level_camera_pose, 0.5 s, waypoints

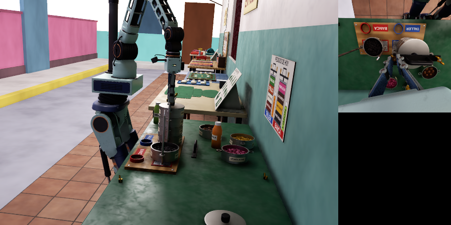R 23 290 1403, 0 100 1, -16 0 99, 13. Base. Camera 548, 1 25 97, 100 -5 0
R506572601500600501484500599013 B500500500

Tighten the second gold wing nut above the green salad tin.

R506572601499600500553500585000
